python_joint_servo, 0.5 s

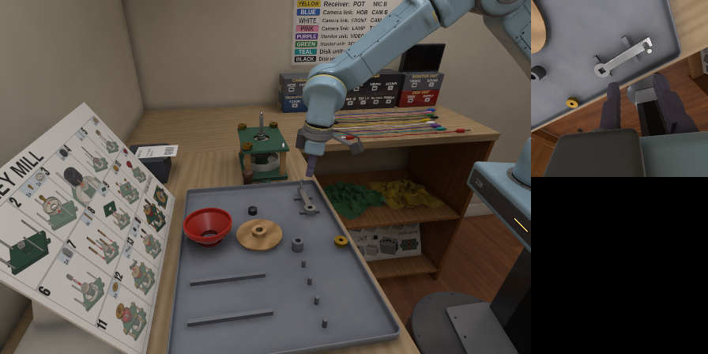R joints -13 47 -8 85 -6 51 -5, 660 78 103, 9 -1 -100, -10 -100 0, 37. Torso joints 581. Camera 710 713 451, 8 -86 -50, -100 -9 0
arm.servo_j([-0.224, 0.822, -0.144, 1.486, -0.112, 0.884, -0.088])
arm.gripper.move(0.037)
torso.move(0.581)

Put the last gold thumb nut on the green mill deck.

arm.servo_j([-0.388, 0.851, -0.061, 1.553, -0.157, 0.838, -0.118])
